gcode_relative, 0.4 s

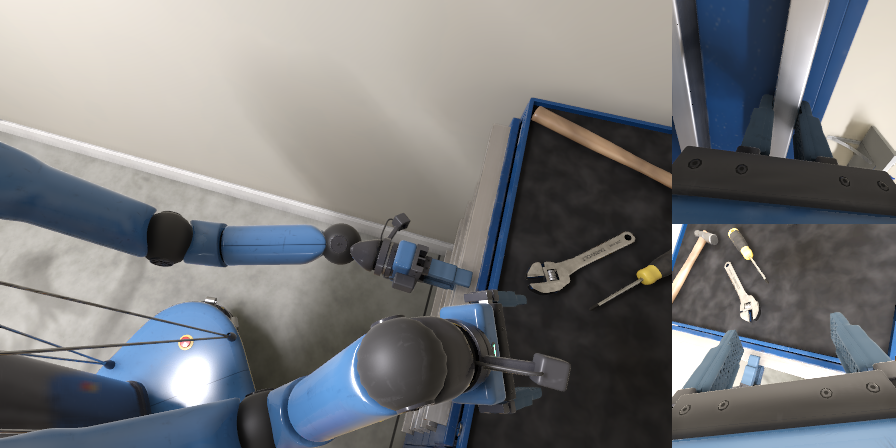R 703 -272 1139, 70 -6 -71, -28 -94 -20, 94. L 752 -127 916, 78 -62 -5, 4 -3 100, 25. Camera 493 -302 1700, 11 42 -90, 94 -35 -5

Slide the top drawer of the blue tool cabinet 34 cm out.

T1 G91 G1 X0.0 Y0.1 Z0.0
T2 G91 G1 X-54.0 Y43.8 Z0.0 A0.0 B0.0 C0.0 S0.0
